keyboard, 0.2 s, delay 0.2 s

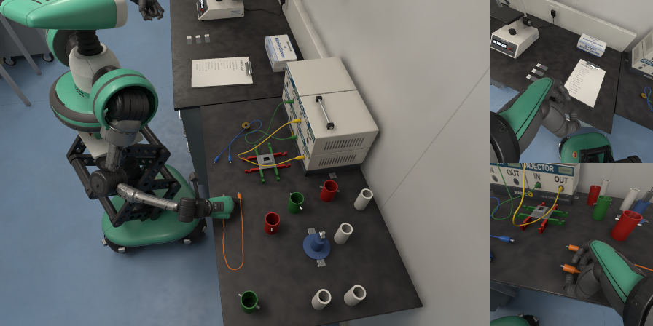R -81 1018 549, -1 86 51, 100 0 3, 13, tips 17 27 106, 17 67 107, 6 44 75, -10 40 66, -22 39 60. L -391 745 1284, 32 73 -60, -65 -29 -70, 13, tips 17 -27 106, 18 -67 108, 6 -43 74, -10 -41 66, -21 -39 59. Base. Camera 1016, 0 82 58, 100 1 0

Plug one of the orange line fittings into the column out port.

R> f1
